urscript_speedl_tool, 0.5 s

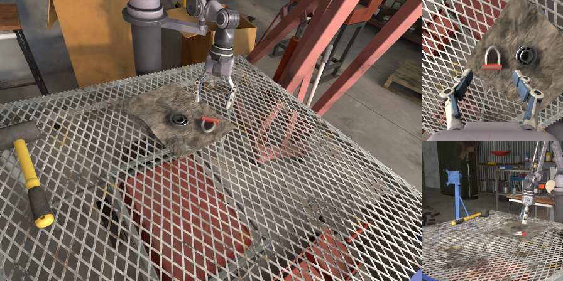R 67 461 618, -3 98 -20, -99 1 17, 84. Camera 553, 10 72 69, 99 -13 0

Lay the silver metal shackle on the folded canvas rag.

speedl(in_tool([0.028, -0.001, -0.148, -0.01, -0.01, 0.00]), a=5)
rq_move(0)
